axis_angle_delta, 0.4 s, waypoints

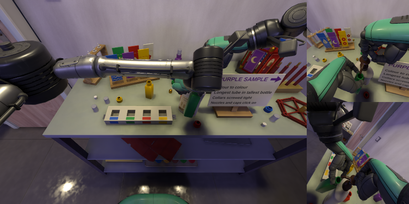R 505 -165 1030, 10 28 -96, 34 89 29, 0, tips 21 44 80, 18 48 125, 6 43 74, -10 40 66, -22 39 60. L 460 -149 978, 17 -50 -85, -85 -50 13, 8, tips 15 -30 124, 16 -61 126, 7 -45 63, -10 -43 56, -22 -42 51. Base. Head 0 40. Camera 146 0 1276, 66 0 -75, 0 -100 0

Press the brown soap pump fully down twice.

right position: 0.0 -0.1 -2.4; rotation: 0.07 0.65 -0.75 0.1; thumb: 0.0 0.0 0.0; index: 0.0 0.0 0.0; middle: 0.0 0.0 0.0; ring: 0.0 0.0 0.0; little: 0.0 0.0 0.0
left position: 0.0 0.0 0.0; gripper: 0.0; thumb: 0.2 -1.8 -0.5; index: 0.3 1.7 -0.6; middle: 0.0 0.1 0.1; ring: 0.0 0.0 0.0; little: 0.0 0.0 0.0
